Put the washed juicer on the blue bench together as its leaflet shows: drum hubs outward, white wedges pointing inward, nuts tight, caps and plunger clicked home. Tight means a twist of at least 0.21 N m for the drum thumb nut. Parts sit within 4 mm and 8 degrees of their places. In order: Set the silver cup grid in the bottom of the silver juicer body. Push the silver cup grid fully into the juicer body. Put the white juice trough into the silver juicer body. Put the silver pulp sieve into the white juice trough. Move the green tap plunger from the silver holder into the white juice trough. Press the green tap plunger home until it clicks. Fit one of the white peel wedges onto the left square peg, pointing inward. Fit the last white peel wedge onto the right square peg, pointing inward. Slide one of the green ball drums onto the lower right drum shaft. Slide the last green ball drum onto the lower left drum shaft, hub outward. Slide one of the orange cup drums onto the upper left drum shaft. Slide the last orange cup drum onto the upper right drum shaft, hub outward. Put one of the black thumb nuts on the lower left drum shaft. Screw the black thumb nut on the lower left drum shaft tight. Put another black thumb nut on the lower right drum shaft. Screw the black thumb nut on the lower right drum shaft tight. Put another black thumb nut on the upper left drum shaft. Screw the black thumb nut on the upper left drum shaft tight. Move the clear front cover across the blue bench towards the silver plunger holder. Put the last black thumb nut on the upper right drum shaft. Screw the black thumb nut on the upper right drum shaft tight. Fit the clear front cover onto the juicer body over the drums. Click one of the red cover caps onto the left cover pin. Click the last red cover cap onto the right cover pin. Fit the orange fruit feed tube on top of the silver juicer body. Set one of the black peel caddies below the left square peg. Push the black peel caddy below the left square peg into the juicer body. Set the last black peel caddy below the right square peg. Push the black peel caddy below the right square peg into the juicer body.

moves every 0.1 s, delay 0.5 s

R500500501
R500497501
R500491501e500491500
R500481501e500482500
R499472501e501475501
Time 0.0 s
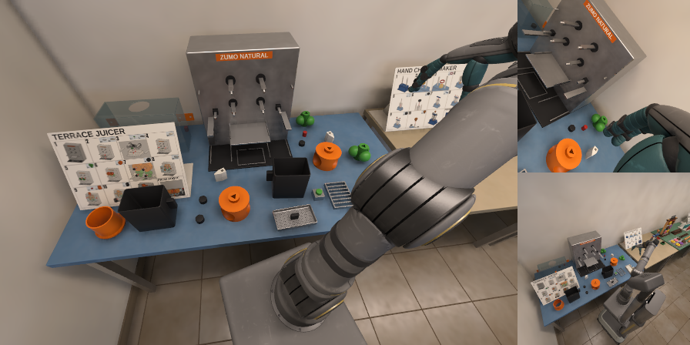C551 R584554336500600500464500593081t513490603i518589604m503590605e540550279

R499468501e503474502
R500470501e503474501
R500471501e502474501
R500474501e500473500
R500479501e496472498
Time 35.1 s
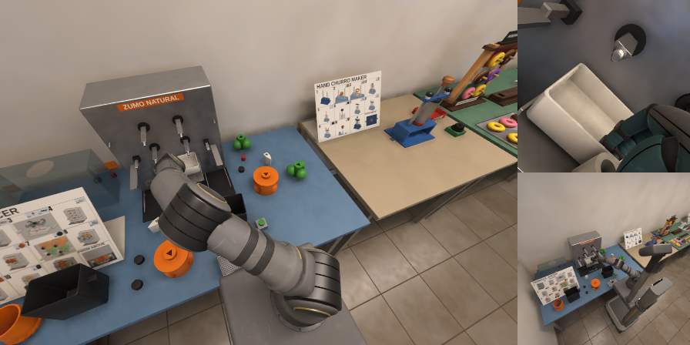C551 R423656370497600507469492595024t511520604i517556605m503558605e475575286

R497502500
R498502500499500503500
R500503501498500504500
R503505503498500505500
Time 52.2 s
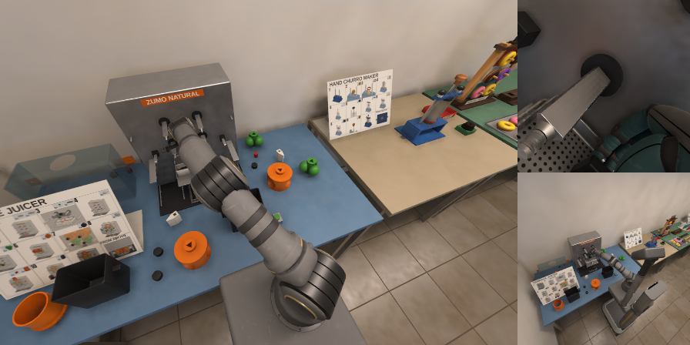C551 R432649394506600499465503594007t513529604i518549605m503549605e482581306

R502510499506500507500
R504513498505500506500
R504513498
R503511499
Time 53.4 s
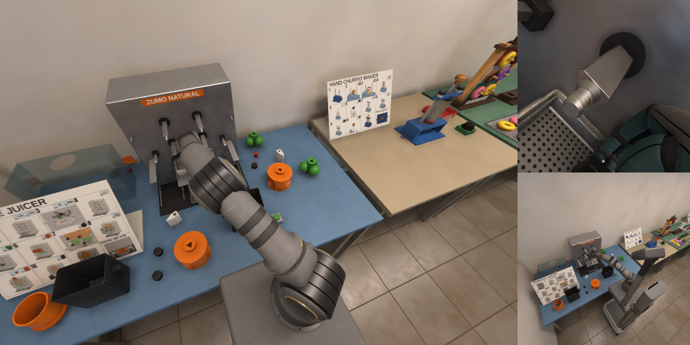C551 R432656394498600506466494594007t512529604i517549605m503549605e481580305

Rt500503499i500498499m500499499
Rt500499500i500501500m500501500
Rt500499500i500501500
Rt500498500i500502500m500502500
Rt500498500i500502500m500502500
Rt500497500i500503500m500503500
Ri500503500
Rt501499500
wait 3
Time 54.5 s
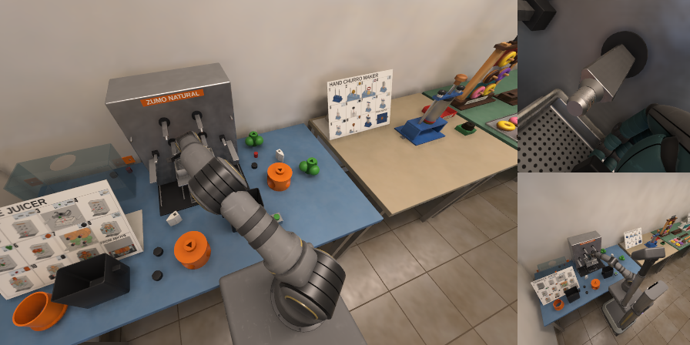C551 R432656394498600506466494594013t512526604i518551605m503552605e481581305

Rm500501500
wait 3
R501498500m500500501
R501494500
R501490500
R501486501
R501485501
hold
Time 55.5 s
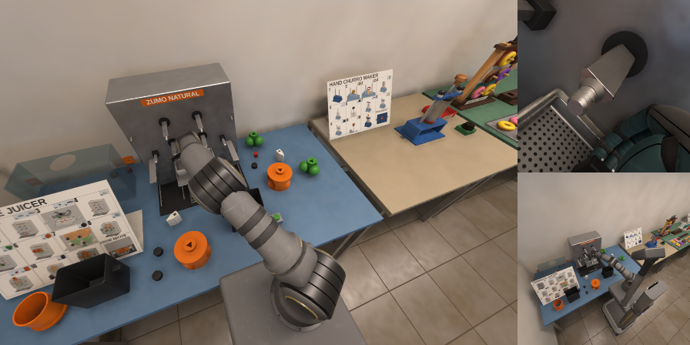C551 R432656394498600506466494594017t512524604i518554605m503554605e481581305

R501494500
hold
hold
hold
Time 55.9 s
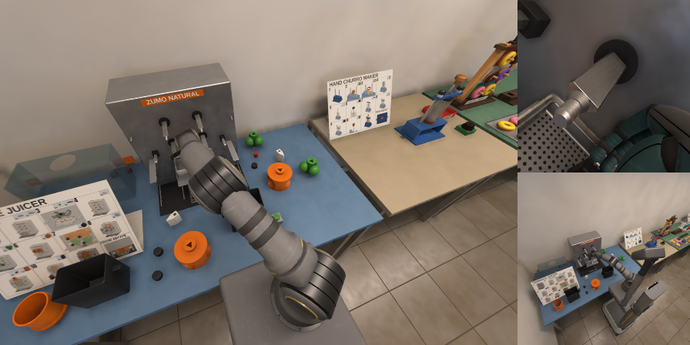C551 R432653394498600506466494594017t512524604i518554605m503554606e482580304

R504496494500501500500t500494500i500506500m500506499
R506492487499502501500t500488500i500511500m500511499
R511487479i500511500m500511500
R516485473498499500500
R525484467498494500500
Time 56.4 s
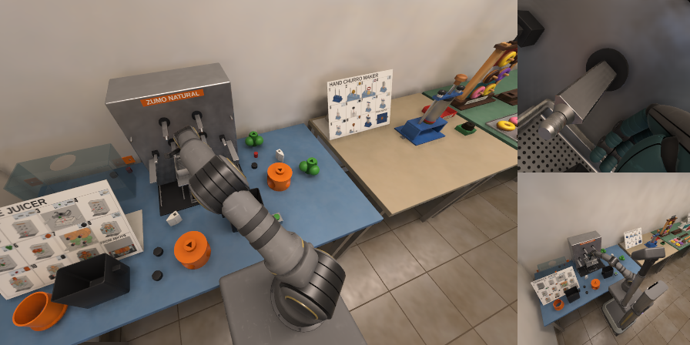C551 R432651394498600506466494594017t512524604i518554605m503554606e482579304

R533484463499489499500
R537486461499485499500
R539489463500482498500
R542491464500479498500
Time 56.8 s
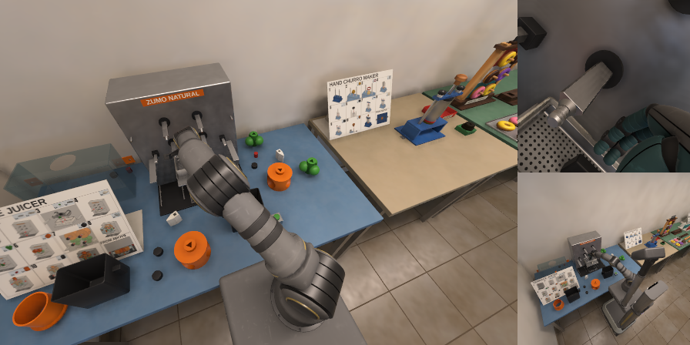C551 R434648389498600505467494594038t512514604i518565605m503565605e483575301

R544493464501476498500
R547494464502474498500e559478488
R549495464503473497500e551483482
R551498464504471497500e540487475
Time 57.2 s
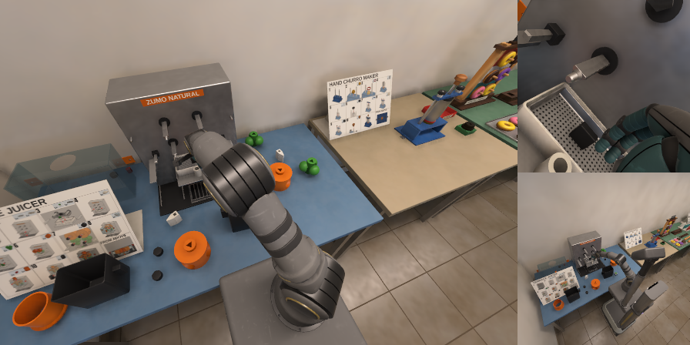C551 R444644377498600504456495590041t512513604i518566605m503566605e493562294

R555501463505467497500
R558504463505465497500
R559506463506463498500
R559509465506463498500
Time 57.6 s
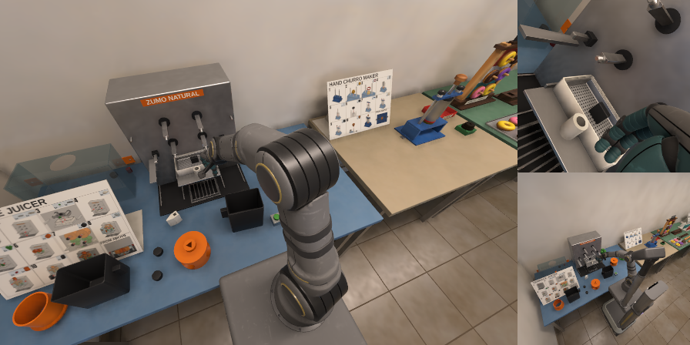C551 R459642365498600505434495575041t512513604i518566605m503566605e512553291

R559512466506463498500
R559515468506463497500
R559519470506463497500
R559523472505463496500
